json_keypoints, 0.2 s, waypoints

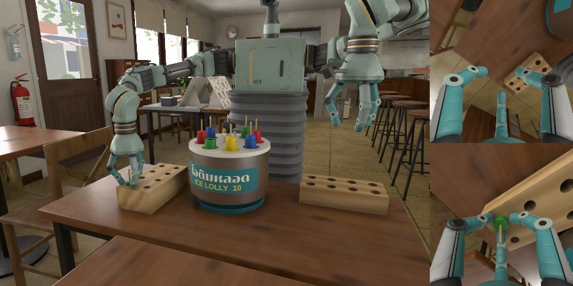R 575 -361 803, 0 0 -100, -36 93 0, 33, tips 0 -25 145, 21 12 145, -21 12 145. L 579 240 1008, 0 0 -100, -39 -92 0, 56, tips 0 36 147, 31 -18 147, -31 -18 147. Base. Camera 1276 108 1129, -93 -26 -25, -27 96 -1
{"right": {"points": [575.0, -361.6, 923.3, 584.5, -386.0, 803.2, 565.4, -336.7, 803.3], "thumb": [0.0, -24.8, 145.1], "index": [21.4, 12.2, 144.7], "middle": [-20.9, 11.6, 144.9]}, "left": {"points": [579.6, 240.0, 1128.5, 564.4, 204.8, 1008.6, 594.2, 274.9, 1008.4], "thumb": [0.0, 36.2, 146.6], "index": [31.5, -18.0, 146.6], "middle": [-31.1, -17.8, 146.7]}, "base": [0.0, 0.0, 0.000]}

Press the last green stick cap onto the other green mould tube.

{"right": {"points": [575.3, -361.7, 922.6, 584.7, -386.1, 802.5, 565.6, -336.7, 802.7], "thumb": [0.0, -28.8, 147.1], "index": [24.4, 14.2, 146.7], "middle": [-24.9, 14.6, 146.9]}, "left": {"points": [580.0, 239.8, 1128.2, 564.8, 204.6, 1008.3, 594.5, 274.7, 1008.1], "thumb": [0.0, 36.0, 146.9], "index": [31.1, -17.6, 146.6], "middle": [-30.6, -17.9, 146.7]}, "base": [-0.1, -0.1, 0.000]}
